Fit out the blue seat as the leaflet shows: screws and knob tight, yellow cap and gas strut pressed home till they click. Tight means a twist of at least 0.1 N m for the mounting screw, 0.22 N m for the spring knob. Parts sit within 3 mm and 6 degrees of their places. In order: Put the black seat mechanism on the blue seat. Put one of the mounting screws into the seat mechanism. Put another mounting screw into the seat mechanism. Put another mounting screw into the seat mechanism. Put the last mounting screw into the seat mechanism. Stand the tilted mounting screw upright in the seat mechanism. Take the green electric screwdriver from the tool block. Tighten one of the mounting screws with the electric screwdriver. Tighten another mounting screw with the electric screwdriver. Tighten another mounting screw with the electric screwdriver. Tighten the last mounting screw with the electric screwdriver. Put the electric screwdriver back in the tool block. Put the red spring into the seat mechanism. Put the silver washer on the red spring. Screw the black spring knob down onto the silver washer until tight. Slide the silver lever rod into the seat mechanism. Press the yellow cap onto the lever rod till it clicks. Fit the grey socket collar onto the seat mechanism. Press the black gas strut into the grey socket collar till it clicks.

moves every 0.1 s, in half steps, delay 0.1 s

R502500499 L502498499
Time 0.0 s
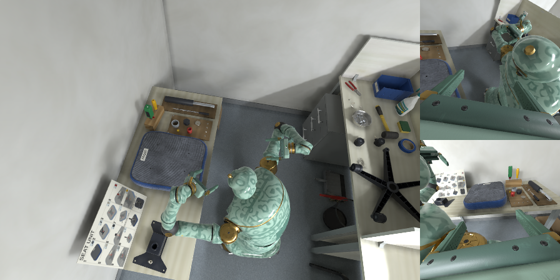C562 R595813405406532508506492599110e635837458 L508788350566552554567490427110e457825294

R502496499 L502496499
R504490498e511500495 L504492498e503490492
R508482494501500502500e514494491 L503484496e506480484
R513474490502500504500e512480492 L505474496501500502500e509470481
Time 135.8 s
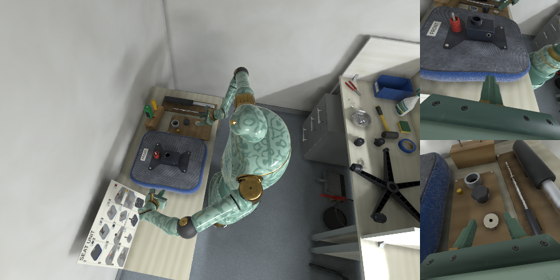C562 R492865486427568512516500599060e559771517 L442840346526568569594500465000e484762285

R484540499
R485540501
R489528501
R496516500
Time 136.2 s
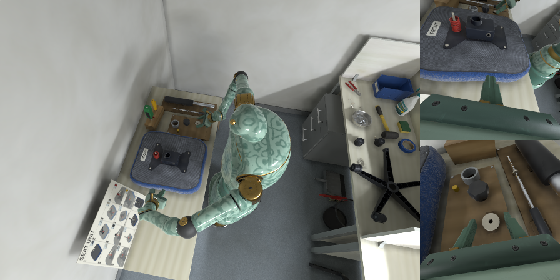C562 R489873486428568512516500599060e559779514 L442840346526568569594500465000e484762285

hold
hold
R500498500500500500460
R500498500500500500460
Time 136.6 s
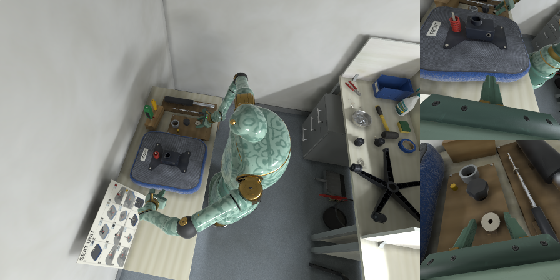C562 R489874486428568512516500599060e559780514 L442840346526568569594500465000e484762285

R500500500500500500460
R500500500500500500490
R500500500500500500490
R500500500500500500490
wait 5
R500470500
R496444495
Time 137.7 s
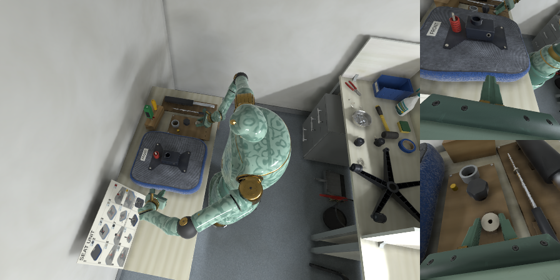C562 R489874486428568512516500599039e559780514 L442840346526568569594500465000e484762285

R471442467500494500500
R446452437500488500500
R433456423500486500500
R432458421500486500500
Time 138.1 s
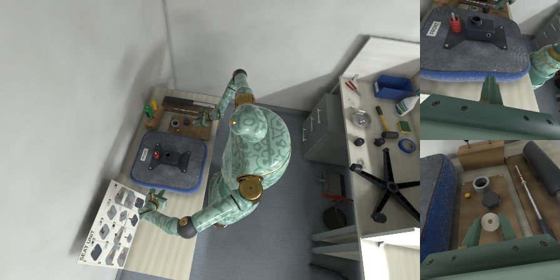C562 R481861477428569508511499599039e555777515 L442840346526568569594500465000e484762285

R432458421500486500500
R434458420498488501500
R432460421498488501500
R431462419500486500500
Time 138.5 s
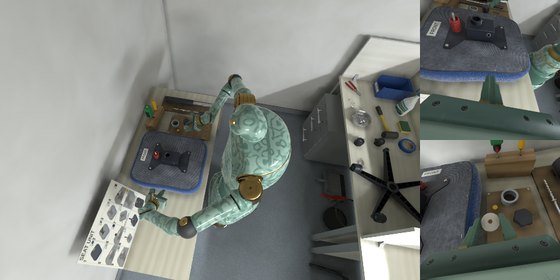C562 R466852459427568501501500600039e546787510 L442840346526568569594500465000e484762285

R432464421500486500500
R432464421500486500500
R432464421500486500500
R431464418500486500500
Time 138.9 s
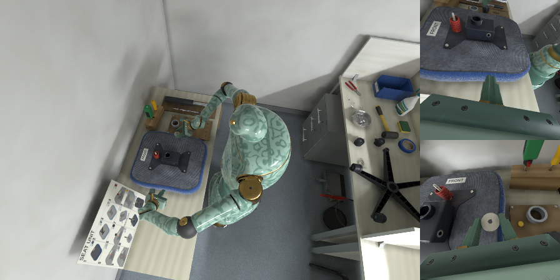C562 R450844442427568493490499599039e532795500 L442840346526568569594500465000e484762285

R431468419500486500500
R431470419498486501500
R431476418498486501500
R433486419500488500500
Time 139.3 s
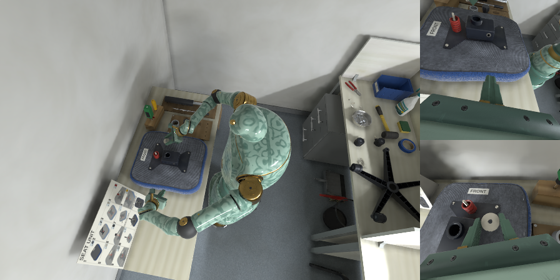C562 R435838424429568485479499598039e516799487 L442840346526568569594500465000e484762285

R439500427501490502500
R450512440499492503500
R471512467498496501500
hold
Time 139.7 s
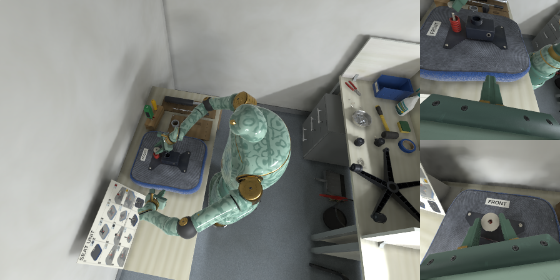C562 R423838410429568481473499596039e508800477 L442840346526568569594500465000e484762285

hold
hold
hold
hold
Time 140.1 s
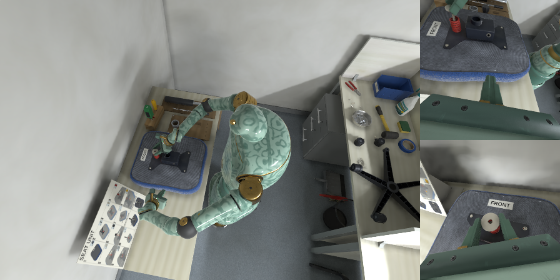C562 R422839408430568480472499596039e507800476 L442840346526568569594500465000e484762285

hold
R501500502
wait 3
R500504500
R501510497501498502500
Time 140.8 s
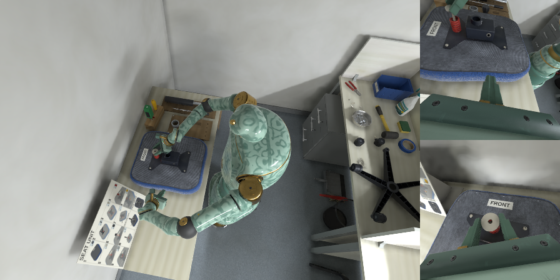C562 R422839409430568480472499596039e507800476 L442840346526568569594500465000e484762285

R501510497
R499508498
R502508499
R502508499
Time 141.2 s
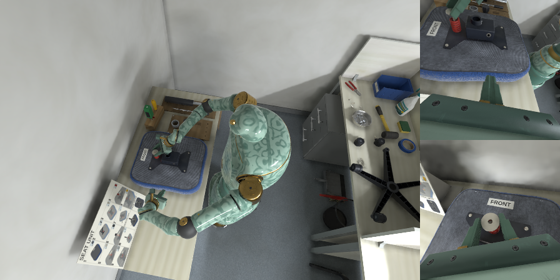C562 R422841408429568480472499596039e507801475 L442840346526568569594500465000e484762285

R500506500
hold
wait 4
R502496499
hold
